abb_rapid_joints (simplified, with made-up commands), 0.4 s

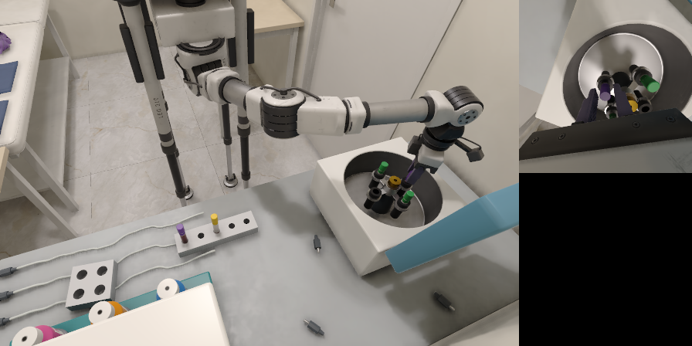R joints -11 104 -93 63 -76 94 29, 706 438 186, 0 0 -100, 72 -70 0, 29. Torso joints 590. Base. Camera 1017 -130 775, -59 24 -77, 35 94 3
MoveAbsJ [-11.1,104.0,-92.7,63.2,-76.3,93.8,28.6], v10, fine, tool0;
g_MoveTo 28.5;
Set_torso [590.1];
Set_base [0.0,0.0,0.0];

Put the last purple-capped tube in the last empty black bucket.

MoveAbsJ [-11.3,105.5,-91.9,62.1,-75.4,95.4,28.1], v30, fine, tool0;
Set_base [0.0,-0.2,0.0];
